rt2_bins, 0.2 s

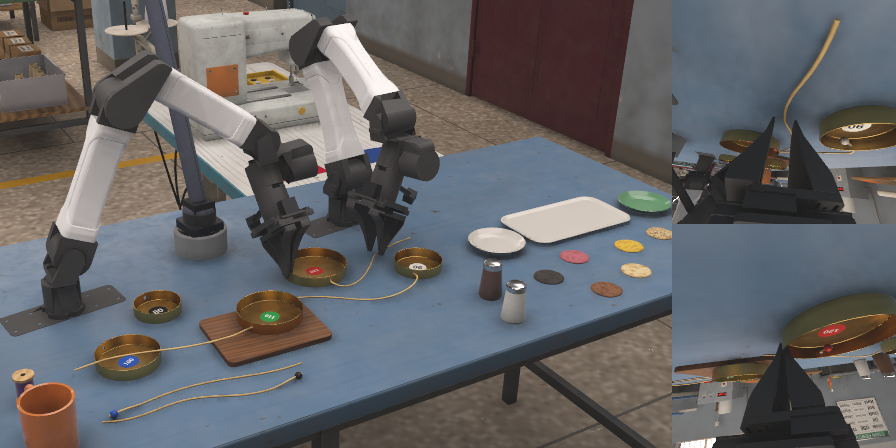R 200 60 18, 61 -1 -79, 2 100 0, 2. L 221 254 16, 11 -47 -87, 97 23 0, 24. Camera 1367 -749 782, -71 56 -43, 61 79 1

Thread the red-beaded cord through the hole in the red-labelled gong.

0 128 128 128 128 128 128 255 127 132 138 128 128 128 173
